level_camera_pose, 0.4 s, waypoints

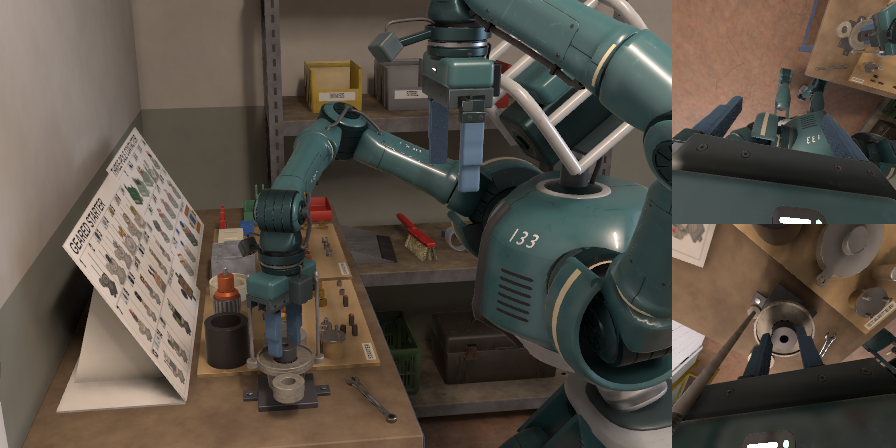R -84 535 1043, 0 100 0, 57 0 82, 34. L 127 208 825, 0 100 0, -14 0 99, 110. Base. Camera 625, 0 32 95, 100 1 0
R479634511500600500557500582034 L532552456500600500486500599110 B500500500

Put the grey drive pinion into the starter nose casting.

R479634511500600500557500582026
